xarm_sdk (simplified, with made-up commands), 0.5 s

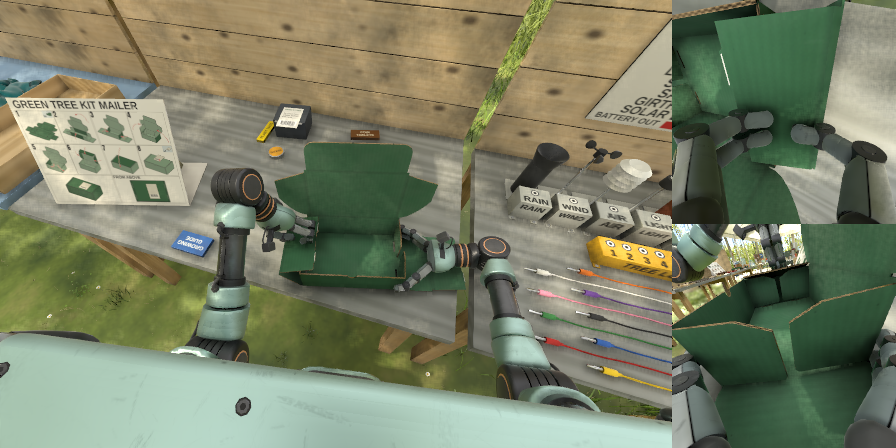R 453 -104 33, -4 98 -19, 99 2 -14, 126, tips 0 -92 134, 12 96 133, -12 97 132. L 451 144 76, 12 -36 -93, 1 93 -36, 17, tips 0 15 124, 12 -18 128, -12 -19 130. Base. Head 7 56. Camera 118 9 661, 55 7 -83, 12 -99 0
right.set_servo_cartesian([452.6, -104.0, 33.1, -145.0, -76.4, 56.6])
right.set_gripper_position(850)
right.move_thumb(0.0, -92.0, 134.0)
right.move_index(11.5, 95.6, 132.7)
right.move_middle(-11.5, 96.6, 132.3)
left.set_servo_cartesian([450.9, 143.7, 76.2, -158.8, 6.6, -178.3])
left.set_gripper_position(115)
left.move_thumb(0.0, 15.4, 123.7)
left.move_index(11.5, -18.3, 128.0)
left.move_middle(-11.5, -19.3, 130.0)
base.move(0.0, 0.0, 0.0)
head.move(6.9, 56.2)

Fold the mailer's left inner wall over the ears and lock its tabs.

right.set_servo_cartesian([454.1, -98.2, 33.7, -143.6, -76.6, 58.0])
right.move_thumb(0.0, -93.0, 134.0)
right.move_index(11.5, 96.6, 132.7)
right.move_middle(-11.5, 97.6, 132.3)
left.set_servo_cartesian([449.7, 139.2, 64.9, -158.0, 6.0, -178.3])
left.set_gripper_position(178)
left.move_thumb(0.0, 19.6, 129.6)
left.move_index(11.5, -28.3, 137.2)
left.move_middle(-11.5, -20.1, 130.9)
base.move(0.0, -0.1, 0.0)
head.move(6.8, 56.2)
